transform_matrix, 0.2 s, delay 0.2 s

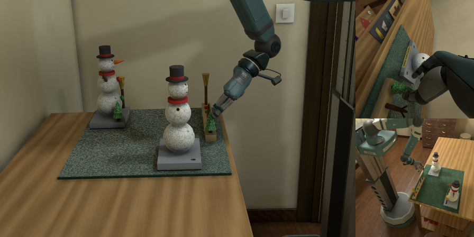R 373 149 96, 52 -24 -82, 42 91 0, 22, tips 15 21 124, 15 72 126, 6 44 74. Base. Camera 467 1360 517, 2 -94 -34, -100 -1 -3
matrix: -0.742 0.418 0.524 0.373 0.342 0.909 -0.240 0.149 -0.576 0.001 -0.817 0.096; gripper: 0.022; thumb: 0.015 0.021 0.124; index: 0.015 0.072 0.126; middle: 0.006 0.044 0.074
base: 0.000 0.000 0.000

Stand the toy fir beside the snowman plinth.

matrix: -0.727 0.456 0.513 0.390 0.374 0.890 -0.262 0.141 -0.576 0.002 -0.817 0.065; index: 0.015 0.073 0.126
